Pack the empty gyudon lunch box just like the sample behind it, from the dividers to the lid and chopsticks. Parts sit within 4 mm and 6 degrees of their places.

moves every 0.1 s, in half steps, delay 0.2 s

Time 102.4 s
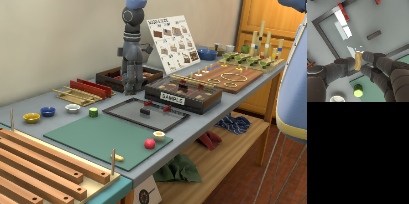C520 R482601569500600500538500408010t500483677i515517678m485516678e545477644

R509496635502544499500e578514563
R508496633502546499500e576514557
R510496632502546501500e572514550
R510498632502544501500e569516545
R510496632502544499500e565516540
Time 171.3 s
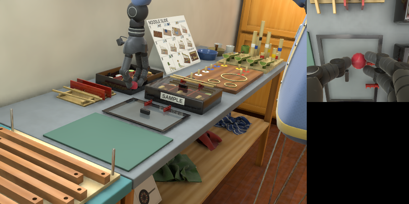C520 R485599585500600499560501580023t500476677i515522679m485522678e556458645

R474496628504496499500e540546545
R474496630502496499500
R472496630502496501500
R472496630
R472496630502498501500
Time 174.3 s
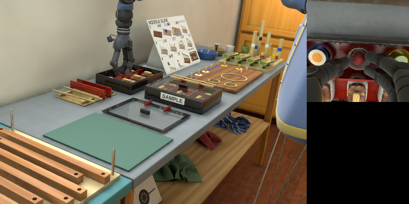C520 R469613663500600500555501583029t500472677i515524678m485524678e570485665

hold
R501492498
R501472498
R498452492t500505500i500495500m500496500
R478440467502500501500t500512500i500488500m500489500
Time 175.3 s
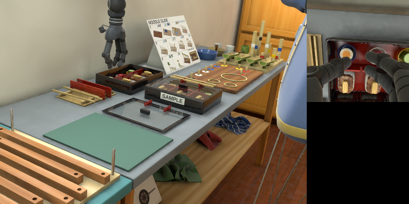C520 R459601649499600503555499584026t500475677i515524678m485525678e564478659

R423496395507500504500i500499500m500499500
R426496400507500504500t500502500i500498500m500498500
R442496421507498502500t500501500i500499500m500499500
R461498444t500503499i500497499m500498499
R482496472t500501500i500499500m500498500
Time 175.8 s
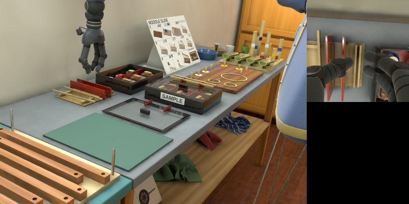C520 R438601624496600509555495583018t500480677i515520678m485521678e543479641

R497498490501500502500t500502500i500498500m500499500
R502496499t500502500i500499500m500499500
Rt500499500m500499500
hold
hold
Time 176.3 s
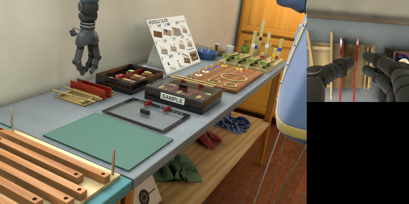C520 R434601619495599510554494584014t500482676i515518678m485519678e537479635

R502512499500502500500
R502530501
R502540499
R501538498t500504500i500497500m500497500
R501536498i500496500m500496500
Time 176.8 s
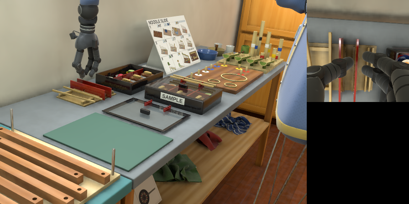C520 R434606619496599510555494583015t500480676i515518678m485519678e537481636

R501528498t500504500i500496500e490520494
R501516498t500504500i500496500m500496500
Rt500504500i500496500m500496500
Rt500504500i500496500m500496500
Rt500504500i500495500m500496500
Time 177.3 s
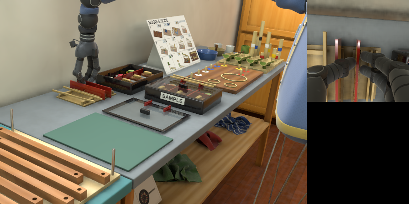C520 R434614619496599510555494583005t500486676i515513678m485514678e535486635

Rt500499500i500501500m500499500
Rt500507497i500495498m500496498
Rt500514493i500490495m500491496
Rt500520490i500485493m500487494
Rt500518491m500487494
hold
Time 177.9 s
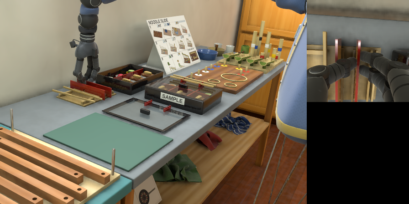C520 R434614619496599510555494583000t500488676i515511678m485511677e535486635

R504496499
hold
hold
hold
R501472498
R504444501
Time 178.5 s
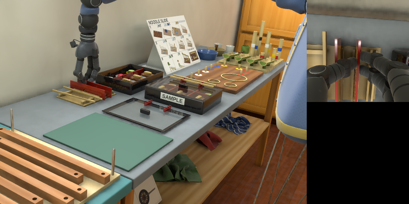C520 R434613619496599510555494583000t500489676i515511677m485511677e535486636

R515418515
R533412536502500499500
R556438567
R576472591
R586494605
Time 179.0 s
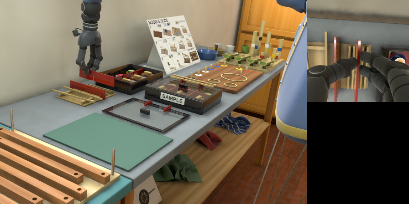C520 R437600623495599511555494583000t500489676i515511677m485511677e541477639

R586496605501500498500e578494563
R585496603e576496557
R586494600e578498555
R587498602501500498500
R582500598
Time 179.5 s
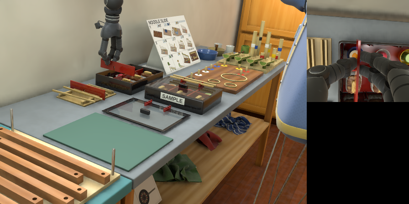C520 R458597649496599512555493583000t500489676i515511677m485511677e562473657

R562510574
R540514547502500499500
R518510520
hold
hold
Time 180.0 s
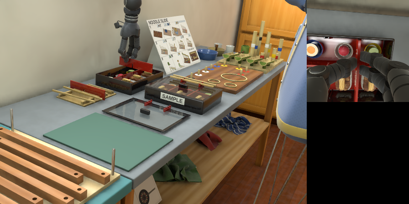C520 R476599671496599512555492583000t500489676i515511677m485511677e580475668

hold
hold
R499494498502500501500
R499492498503502503500
R499492498503502503500
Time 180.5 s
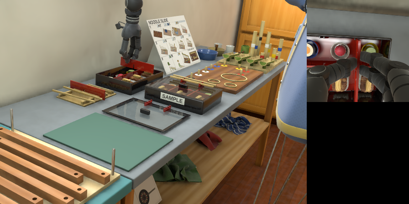C520 R477599672496599513555491583000t500489676i515511677m485511677e581475668

R499496498501502504500
R501502498
R501506498
R503506497
R503506495499500498500
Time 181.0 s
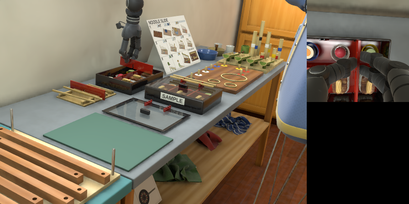C520 R476600672494599514556492582000t500489676i515511677m485511677e582476669

R503508495499500496500
R499508498496500495500
R500508500
R498508501499500496500
R499508498
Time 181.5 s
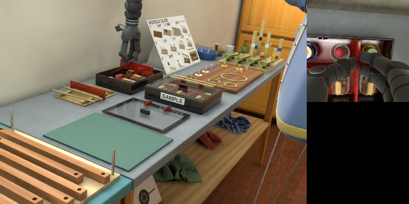C520 R476602672497599513556491583000t500489676i515511677m485511677e580477669

R499508496
R499506498
R499506498
R499508498
R499510498
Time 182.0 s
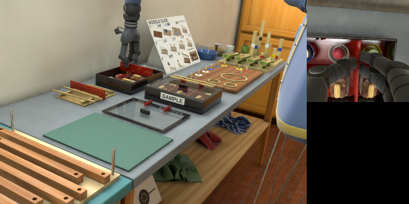C520 R476605672498599512556491583000t500489676i515511677m485511677e578478668

R499510498
R499510498
R499508498
R499508498
R499508498e500528506
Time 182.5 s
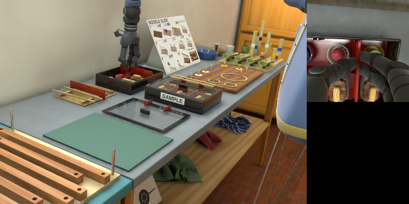C520 R476609672498599512556491583000t500489676i515511677m485511677e577480668

R499510498e500536508
R502510499
R500508500
R499502498
hold
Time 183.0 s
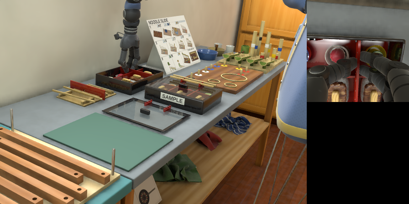C520 R476612672498599512556491583000t500489676i515511677m485511677e578485669

hold
R501500498t500512495i500489496m500490496
Rt500504499i500496499m500496499
Rt500499500i500501500m500501500
R501492498t500498500i500502500m500502500
R501470498t500497499i500503499m500503499
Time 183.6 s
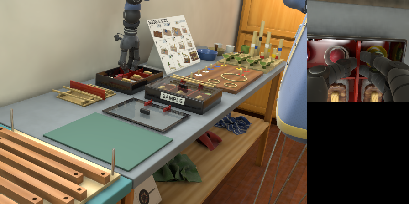C520 R476613672498599512556491583001t500488676i515511678m485511678e578485669

R497448490t500501499i500499499m500499499
R472440458498500501500t500497500i500504500m500504500
R445450422t500496501i500504501
R423472397500498500500t500495501i500505501m500504501e417490449
R417488388m500503501e408496441
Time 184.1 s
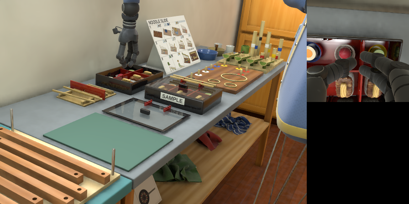C520 R473603666497599511555492583007t500485676i515514677m485514677e577481668

R416496387t500498500e407504437
R416496387499500502500e407514435
R416498387t500499500e412514431
R416496387
R418498386
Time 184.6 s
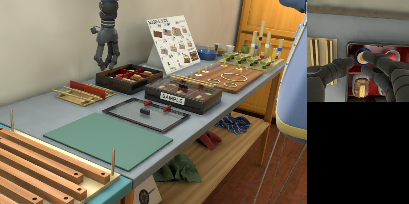C520 R450601639497599511555492583014t500481676i515518678m485518678e555480653

R421496391499500502500
R436496412
R456498440
R479496469
hold
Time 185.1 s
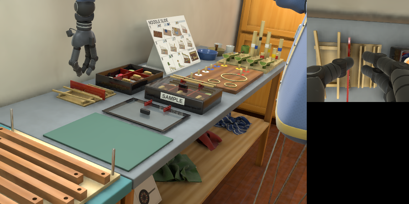C520 R431601613496599511555493583015t500480676i515518678m485518678e535483634

hold
hold
R501512498
R501528498
R501540498501498502500
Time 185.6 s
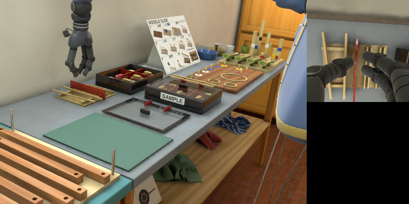C520 R429601611496599510555494583015t500480676i515518678m485518678e532483631

R501540498t500504500i500496500m500496500
R502538499t500505500i500495500m500495500
R501530498i500495500m500495500
R501518498t500505500i500495500m500495500
Rt500505500i500495500m500495500
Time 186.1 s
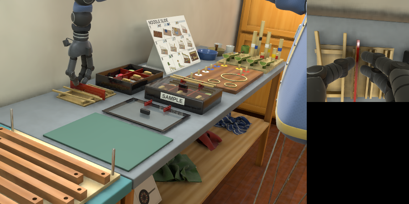C520 R429612611495599510554494584008t500484676i515514678m485515678e531489631

Rt500505500i500495500m500495500
Rt500503499i500497499m500497499
Rt500510495i500492496m500492496
Rt500517491i500487493m500487493
Rt500519490i500485493m500486493
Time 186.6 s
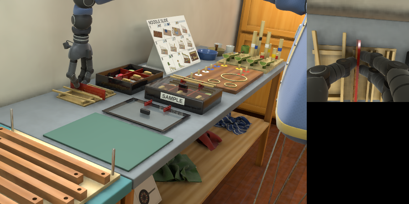C520 R429613611495599510554494584002t500487677i515511679m485511679e531490631

Rm500486494
R501492498
R501470498
R504444501
R517420516e517454510
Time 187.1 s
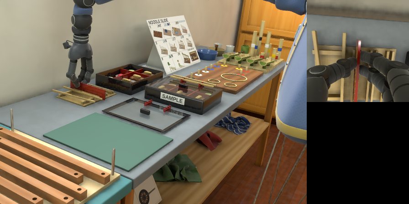C520 R429613611495599511554494584000t500489676i515510678m485510678e531490631

R536414538
R561438570502500499500
R581472596
R590494605501500498500
R592498605
